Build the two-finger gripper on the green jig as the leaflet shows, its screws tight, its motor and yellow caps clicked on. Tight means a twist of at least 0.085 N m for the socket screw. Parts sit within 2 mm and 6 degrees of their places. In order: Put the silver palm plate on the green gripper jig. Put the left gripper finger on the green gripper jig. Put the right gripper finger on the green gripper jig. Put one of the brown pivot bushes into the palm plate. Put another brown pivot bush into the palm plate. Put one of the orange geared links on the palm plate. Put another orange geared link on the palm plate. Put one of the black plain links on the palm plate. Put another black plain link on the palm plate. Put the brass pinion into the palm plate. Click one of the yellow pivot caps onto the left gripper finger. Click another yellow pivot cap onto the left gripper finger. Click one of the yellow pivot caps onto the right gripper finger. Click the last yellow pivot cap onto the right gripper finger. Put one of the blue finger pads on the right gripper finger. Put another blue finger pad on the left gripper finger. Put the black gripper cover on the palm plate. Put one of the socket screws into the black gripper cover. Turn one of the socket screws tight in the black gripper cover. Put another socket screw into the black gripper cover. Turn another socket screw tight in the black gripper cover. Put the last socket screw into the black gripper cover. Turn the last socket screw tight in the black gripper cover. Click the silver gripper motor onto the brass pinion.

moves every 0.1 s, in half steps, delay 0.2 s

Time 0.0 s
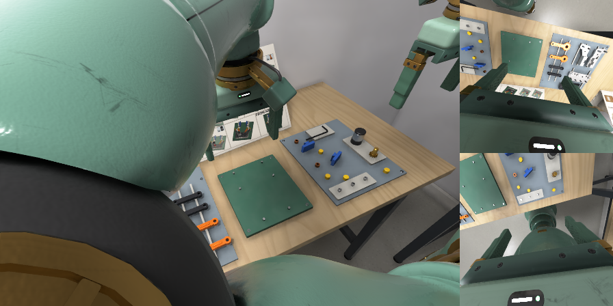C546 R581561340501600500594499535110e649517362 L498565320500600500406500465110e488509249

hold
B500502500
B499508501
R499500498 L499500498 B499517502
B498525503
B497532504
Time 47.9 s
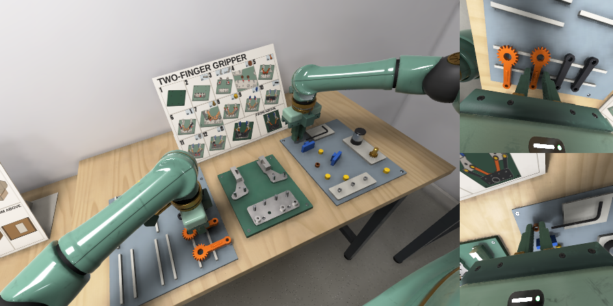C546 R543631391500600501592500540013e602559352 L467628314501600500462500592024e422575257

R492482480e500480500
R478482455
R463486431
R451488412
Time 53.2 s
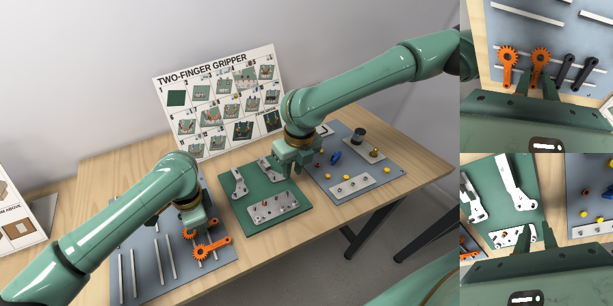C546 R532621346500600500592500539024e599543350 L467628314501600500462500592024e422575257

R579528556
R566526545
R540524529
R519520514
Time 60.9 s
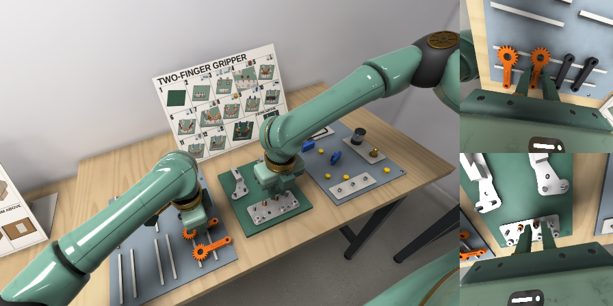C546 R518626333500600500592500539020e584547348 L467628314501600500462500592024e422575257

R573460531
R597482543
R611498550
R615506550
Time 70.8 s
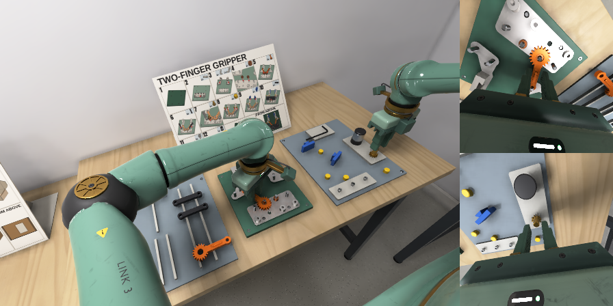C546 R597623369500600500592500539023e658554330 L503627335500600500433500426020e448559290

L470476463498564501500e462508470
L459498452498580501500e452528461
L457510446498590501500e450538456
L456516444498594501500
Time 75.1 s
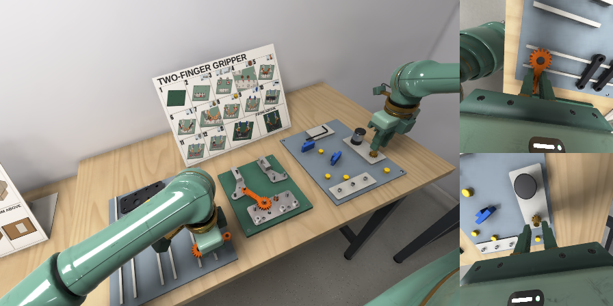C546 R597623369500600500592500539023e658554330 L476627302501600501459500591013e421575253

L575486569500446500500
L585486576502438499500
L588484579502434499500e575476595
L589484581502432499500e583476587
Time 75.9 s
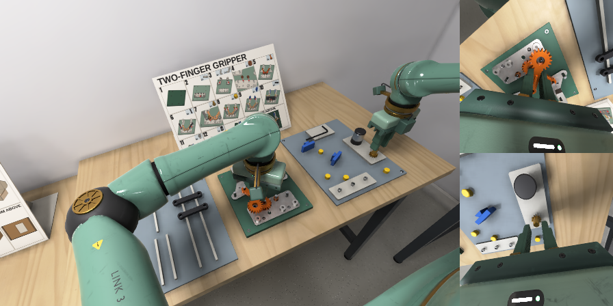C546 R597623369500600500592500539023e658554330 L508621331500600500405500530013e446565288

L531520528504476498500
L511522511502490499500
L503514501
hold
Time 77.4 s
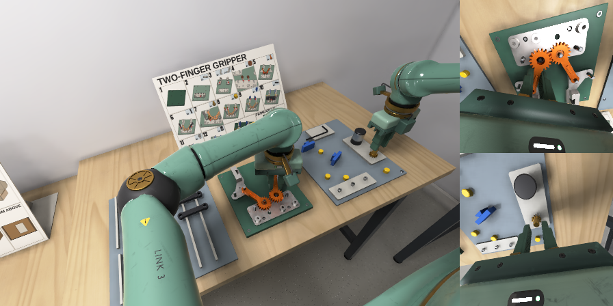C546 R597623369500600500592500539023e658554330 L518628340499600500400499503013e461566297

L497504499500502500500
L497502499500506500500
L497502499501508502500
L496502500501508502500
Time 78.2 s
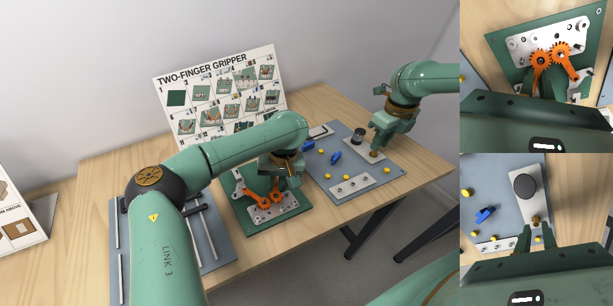C546 R597624369500600500592500539023e658554330 L518629341495600500400495507013e463566298

L499502498500498494500
L500502500500496494500
L502500499500494496500
hold
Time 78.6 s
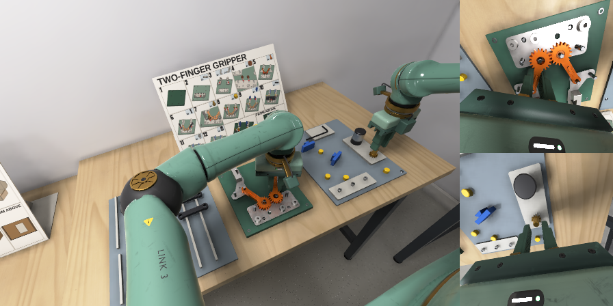C546 R597623369500600500592500539023e658554330 L518629340499600500400499506013e461568297

L502498499500498500500
hold
hold
hold
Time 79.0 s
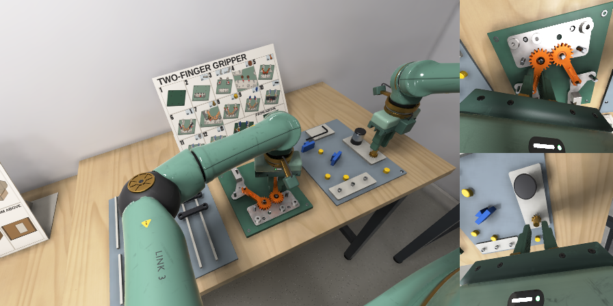C546 R597623369500600500592500539023e658554330 L518630341501600500400501503013e461568297

L499506498
L499514498
hold
hold
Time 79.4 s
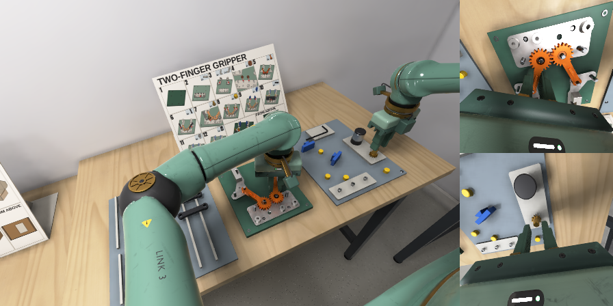C546 R597623369500600500592500539023e658554330 L518630341501600500400501503013e461568297

hold
hold
L500498500500500500514
L500498500500500500507
L500496500
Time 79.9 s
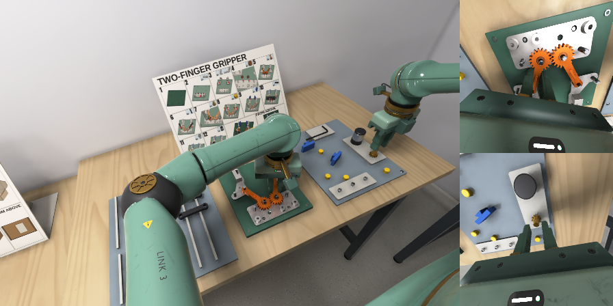C546 R597623369500600500592500539023e658554330 L518631340501600500400501503013e461569297

L501480497
L499462498
L495446498500504500500
L485438495500510500504
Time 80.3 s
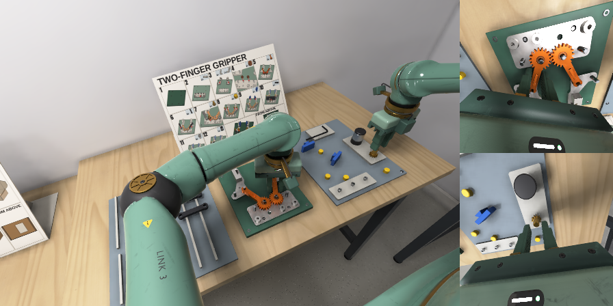C546 R597623369500600500592500539023e658554330 L518630341501600500400501503020e461568297

L454452488500526500500e460484482
L423474480500542500500
L396498473500556500500
L387514472500564500500
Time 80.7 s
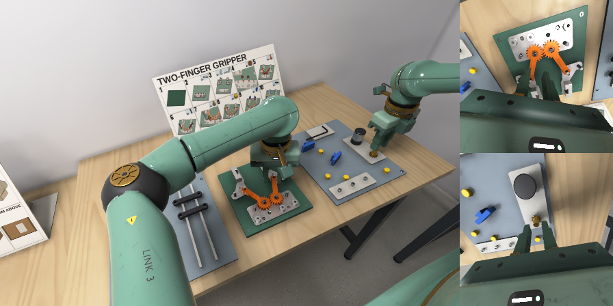C546 R598624369500600500592500539023e658554330 L514618340501600500401501512024e456562295

L384522469499566503500
L382522470499566503500
L383522472498566501500e442542426
L385522471500564500500e451542427
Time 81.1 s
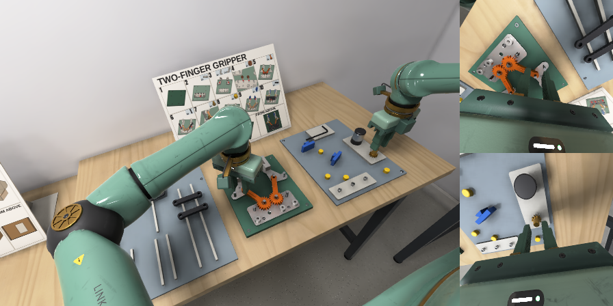C546 R597623369500600500592500539023e658555330 L491620334501600501416501554024e439568282

L399522474501556502500
L420520478501544502500
L449520486498530501500
L475518493498514501500
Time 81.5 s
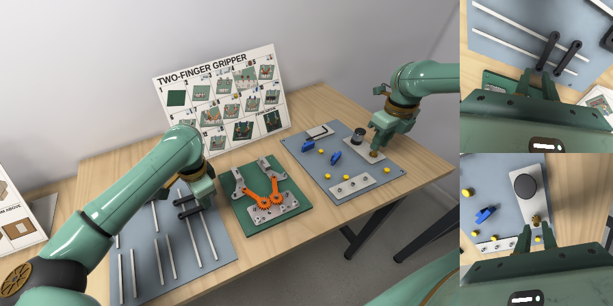C546 R597623369500600500592500539023e658554330 L467625328502600501449500586024e428576267

L493512499501504502500
hold
L500500500500500500500
hold
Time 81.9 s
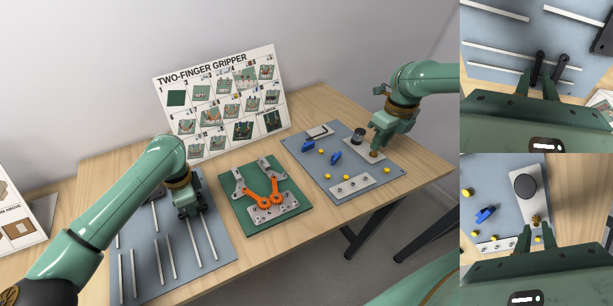C546 R597623369500600500592500539023e658554330 L460628327502600500461501592024e426579263

hold
hold
hold
L501508497
L501516497
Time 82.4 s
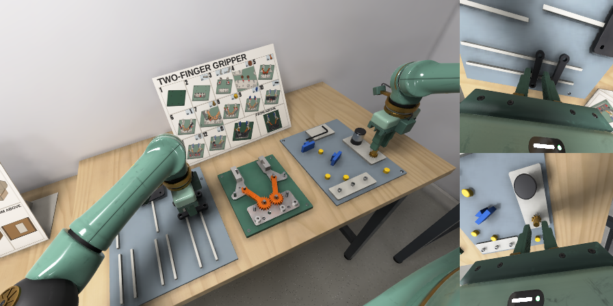C546 R597623369500600500592500539023e658554330 L460628327502600500461501592024e426579263

L502518499
L502514499
hold
hold
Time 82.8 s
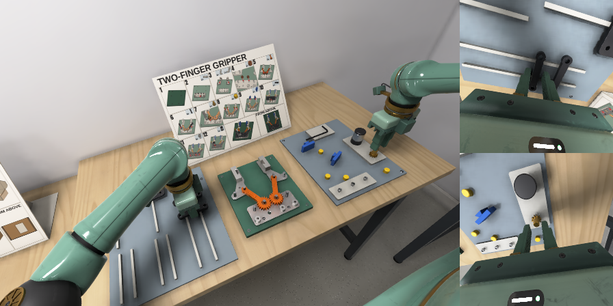C546 R597623369500600500592500539023e658554330 L460632327502600500461501592024e427580262

hold
L500500500501500502476
hold
hold
hold
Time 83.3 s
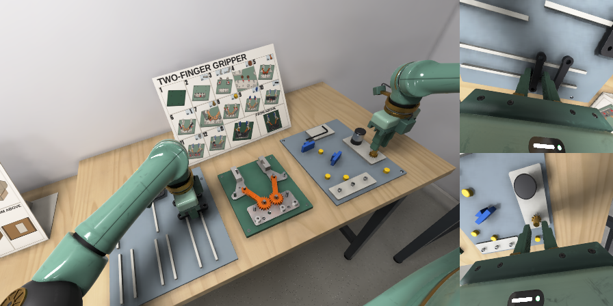C546 R597623369500600500592500539023e658554330 L460632327501600500461500592018e427581262

L501494497
L501484497
L499480498
L500482500
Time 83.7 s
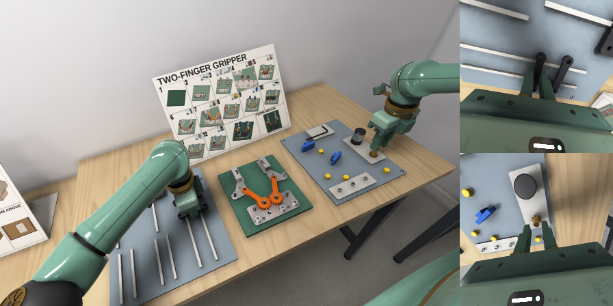C546 R597623369500600500592500539023e658554330 L460632327501600500461500592013e427581262

L500486500
hold
hold
hold
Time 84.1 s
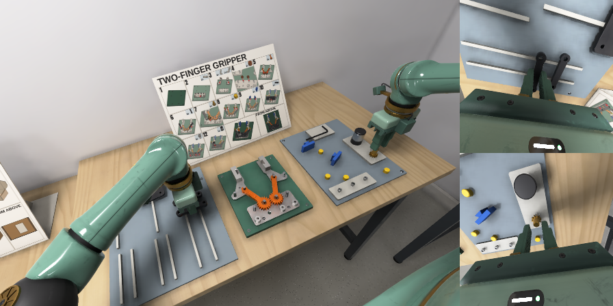C546 R597623369500600500592500539023e658554330 L460628327501600500461500592013e426578263

L504490500500492500500
L511484500500482500500
L527484502500460500500
L541488505500438500500
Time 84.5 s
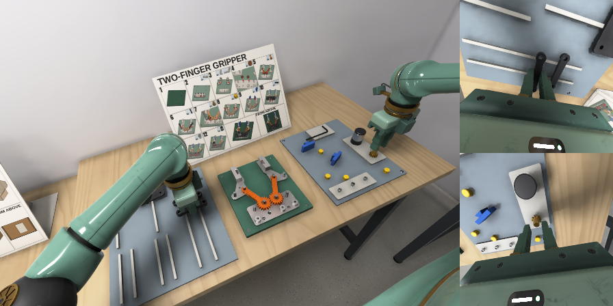C546 R597623369500600500592500539023e658554330 L461627327501600500457500591013e426578263

L550492506500422500500
L554492506500410500500
L557490507502406499500e517476532
L559490506502406499500e523478536
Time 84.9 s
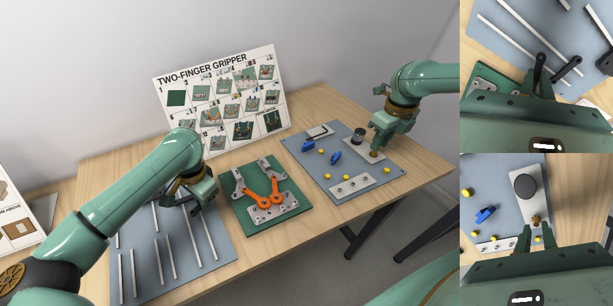C546 R597623369500600500592500539023e658554330 L470625328500600500420500560013e428573268

L559490506499408498500
L559490506499404498500
L559490506500404500500
L557490507502408499500
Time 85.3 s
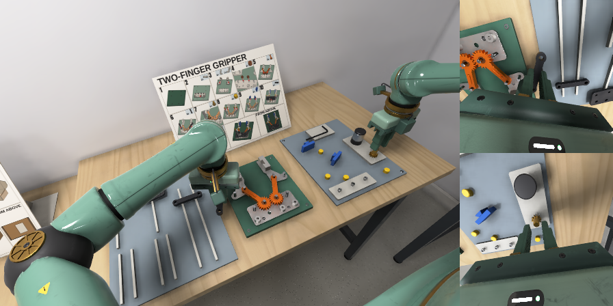C546 R597623369500600500592500539023e658554330 L482623329500600500400500495013e433568275

L550494506502418499500
L540502503501432497500
L525512503499458498500
L512518502500480500500
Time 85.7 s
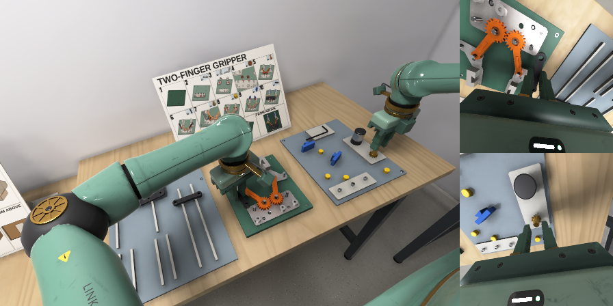C546 R597623369500600500592500539023e658554330 L493622331500600500423499436013e439560283

L504514498
L501504497502498499500
hold
hold
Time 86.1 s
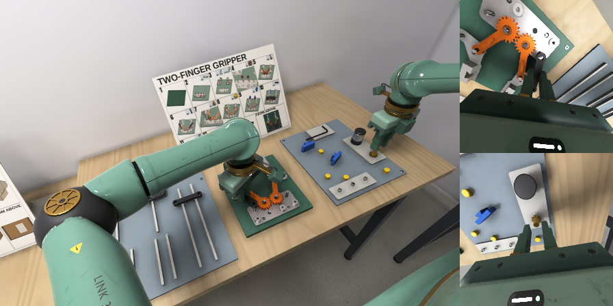C546 R597623369500600500592500539023e658554330 L496625331500600499433499425013e442560285

L500500500
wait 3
L500506500
L502512499498502501500
L502508499
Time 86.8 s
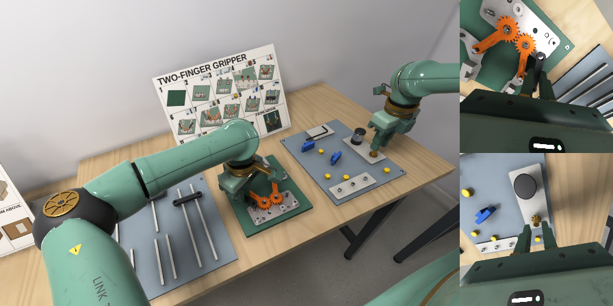C546 R597623369500600500592500539023e658554330 L496625331500600500434500425013e441560285

hold
hold
L500508500
L500518500
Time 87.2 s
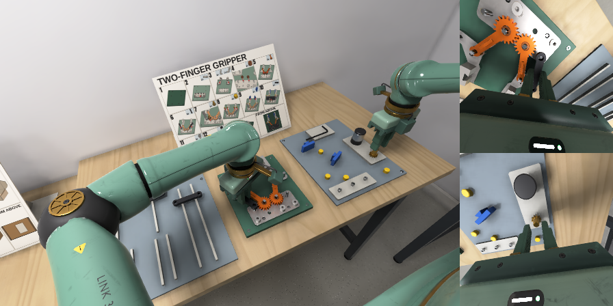C546 R597623369500600500592500539023e658554330 L496627331500600499433499426013e442561285

L499522498e499522498
L499518498
L500510500
L500504500
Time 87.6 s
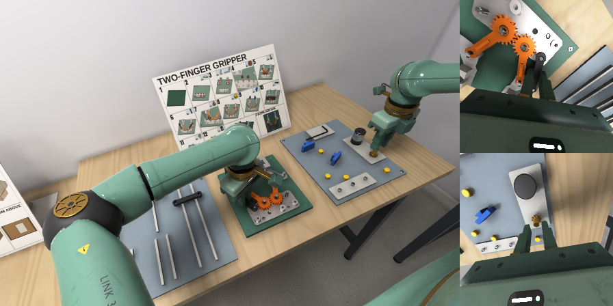C546 R597623369500600500592500539023e658554330 L496630331500600499433499426013e442564285

hold
hold
L500502500
L500500500500500500515
L500498500500500500507
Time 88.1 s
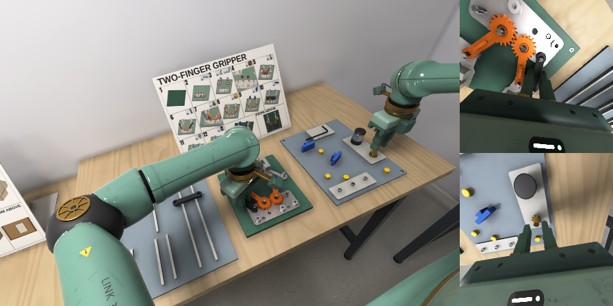C546 R597623369500600500592500539023e658554330 L496631331500600499433499426013e442565285

hold
L499498498
L499496498
L499480498
L500460500
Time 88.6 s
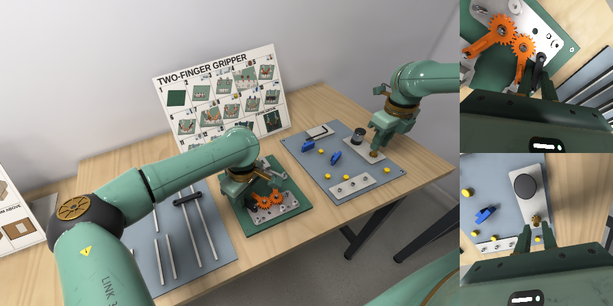C546 R597623369500600500592500539023e658554330 L496631331500600499433499426020e442565285

L497442499500506500500
L489436500500518500504
L471452503500542500500
L455476505500566500500
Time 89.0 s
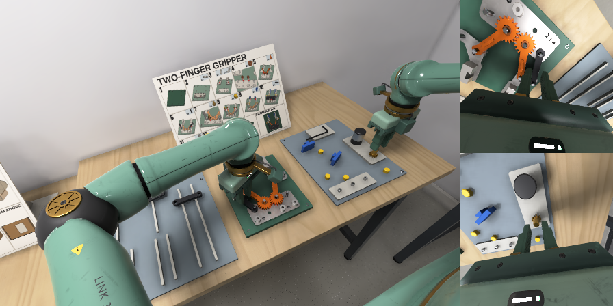C546 R597623369500600500592500539023e658554330 L496624331500600499432500427020e441560285

L440498507501582502500
L436512507501588502500e474544474
L434516507500592500500e476550473
L434516507498594501500e481546473
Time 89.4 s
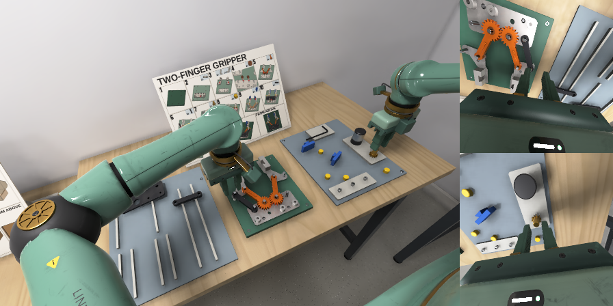C546 R597623369500600500592500539023e658554330 L487617333500600500407500463024e437560280

L434516507501596502500
L434518507501596502500
L435518509500594500500
L437516508500592500500
